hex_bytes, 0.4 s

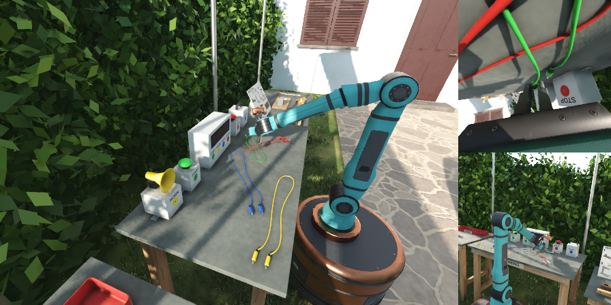R 163 579 1194, -16 60 79, -98 0 -20, 14. Camera 618, 1 51 86, 100 -1 0

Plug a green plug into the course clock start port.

7DF9BB4636138006AAFEF
